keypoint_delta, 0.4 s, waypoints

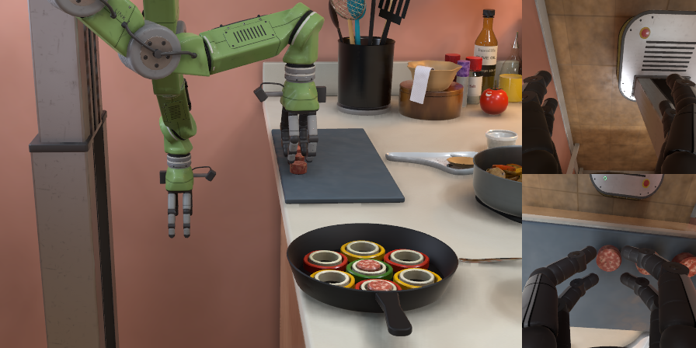R 76 487 1630, -1 100 0, -17 0 99, 27, tips 19 -21 147, 18 22 147, -18 22 147, -18 -21 147. L -202 777 1987, 0 100 0, 4 0 -100, 126, tips 18 74 147, 18 -74 147, -18 -74 147, -18 74 147. Base. Camera 1455, 0 31 95, 100 0 0

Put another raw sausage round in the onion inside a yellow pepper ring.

R500520499502500497500500506t500500500i500500500m500500500r500500500 L500500500 B500500500
